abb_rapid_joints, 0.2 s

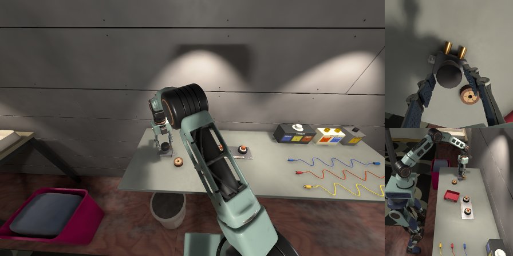R joints -35 49 -4 73 5 58 -3, 540 328 89, -1 1 -100, 54 -84 -1, 63. Torso joints 400. Base. Camera 5 138 686, 76 3 -65, 3 -100 0
MoveAbsJ [-35.1,49.0,-4.4,73.2,4.5,58.4,-3.0], vmax, fine, tool0;
g_MoveTo 63.1;
Set_torso [400.5];
Set_base [0.0,0.0,0.0];

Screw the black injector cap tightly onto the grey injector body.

MoveAbsJ [-31.4,49.0,1.9,72.8,-1.0,58.7,-26.3], vmax, fine, tool0;
Set_base [-0.1,-0.1,0.0];
